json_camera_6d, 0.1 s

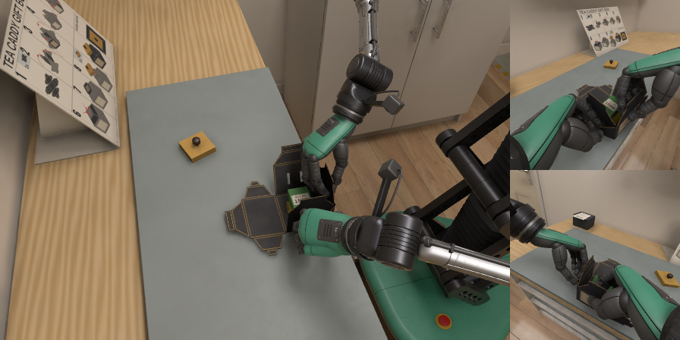R 140 35 818, 16 88 44, -94 27 -20, 0, tips 17 44 122, 21 56 125, 4 55 125, -13 53 123, -28 53 109. L 120 101 792, 13 18 98, 98 14 -15, 7, tips 15 -36 124, 21 -58 125, 4 -58 125, -12 -58 122, -28 -60 109. Base. Camera 742, -2 -63 -77
{"right": {"position": [0.140, 0.035, 0.818], "rotation": [0.300, 0.385, -0.873, -0.940, 0.273, -0.203], "gripper": 0.000, "thumb": [0.017, 0.044, 0.122], "index": [0.021, 0.056, 0.125], "middle": [0.004, 0.055, 0.125], "ring": [-0.013, 0.053, 0.123], "little": [-0.028, 0.053, 0.109]}, "left": {"position": [0.120, 0.101, 0.792], "rotation": [0.168, -0.974, 0.153, 0.978, 0.145, -0.153], "gripper": 0.007, "thumb": [0.015, -0.036, 0.124], "index": [0.021, -0.058, 0.125], "middle": [0.004, -0.058, 0.125], "ring": [-0.012, -0.058, 0.122], "little": [-0.028, -0.060, 0.109]}, "base": [0.000, 0.000, 0.000]}

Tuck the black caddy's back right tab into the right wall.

{"right": {"position": [0.141, 0.037, 0.820], "rotation": [0.301, 0.386, -0.872, -0.940, 0.276, -0.202], "gripper": 0.000, "thumb": [0.018, 0.056, 0.117], "index": [0.020, 0.046, 0.121], "middle": [0.004, 0.055, 0.124], "ring": [-0.012, 0.053, 0.123], "little": [-0.028, 0.054, 0.109]}, "left": {"position": [0.122, 0.099, 0.794], "rotation": [0.003, -0.986, 0.167, 0.999, -0.003, -0.033], "gripper": 0.007, "thumb": [0.015, -0.036, 0.124], "index": [0.021, -0.057, 0.125], "middle": [0.004, -0.057, 0.125], "ring": [-0.012, -0.058, 0.122], "little": [-0.028, -0.060, 0.109]}, "base": [0.000, 0.000, 0.000]}
